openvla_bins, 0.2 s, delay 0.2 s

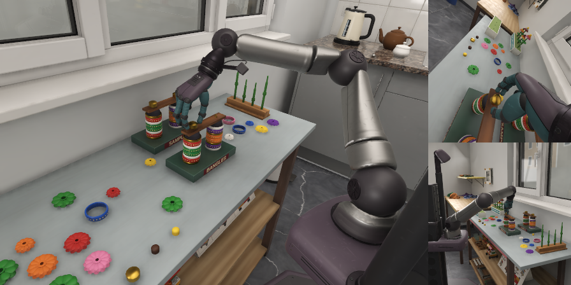R -62 -60 791, -9 84 54, -75 30 -59, 37, tips 15 21 124, 24 72 125, 6 73 125, -10 40 66, -21 39 59. Base. Camera 536, 8 -85 -53

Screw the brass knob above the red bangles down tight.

127 128 128 131 89 104 72 129 135 126 128 126 127 128 126 127 128 129 128 128 128 128 128 128 128
